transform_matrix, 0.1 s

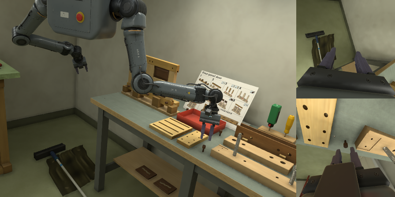R 133 -673 879, -27 -6 -96, 22 -98 0, 28. L 454 394 930, 57 23 -79, 68 -67 30, 58. Base. Camera -1011 -869 1452, 85 40 -34, 46 -88 12
right matrix: 0.938 0.217 -0.269 0.133 0.209 -0.976 -0.058 -0.673 -0.275 -0.001 -0.961 0.879; gripper: 0.028
left matrix: 0.463 0.678 0.571 0.454 0.703 -0.673 0.229 0.394 0.540 0.296 -0.788 0.930; gripper: 0.058
base: 0.000 0.000 0.000

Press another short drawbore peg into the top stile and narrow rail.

right matrix: 0.939 0.217 -0.268 0.127 0.208 -0.976 -0.062 -0.675 -0.275 0.002 -0.961 0.855
